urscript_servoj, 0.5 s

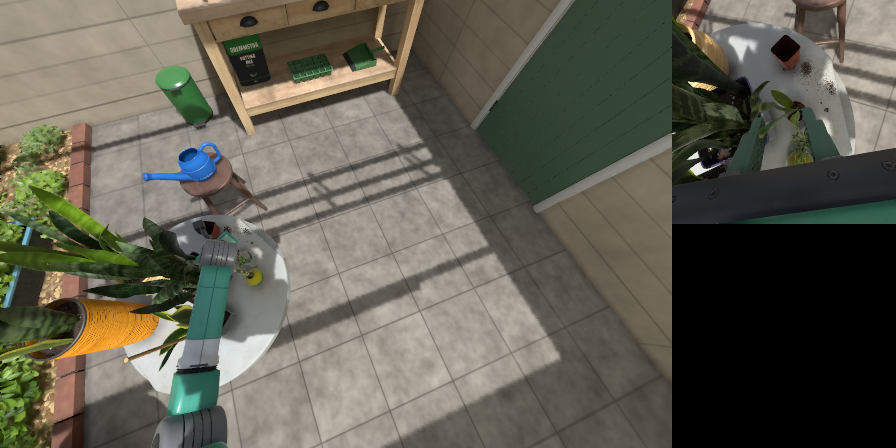R joints 88 -41 -90 84 -10 -66 124, 433 408 810, 30 51 -81, 82 -57 -6, 41. Torso joints 320. Camera 256 3 1528, 36 2 -93, 5 -100 0
servoj([1.5376, -0.7237, -1.5668, 1.4670, -0.1784, -1.1489, 2.1600])
rq_move(161)
set_torso([0.320])

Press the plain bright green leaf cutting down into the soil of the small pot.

servoj([1.5456, -0.7247, -1.5689, 1.4698, -0.1777, -1.1561, 2.1542])
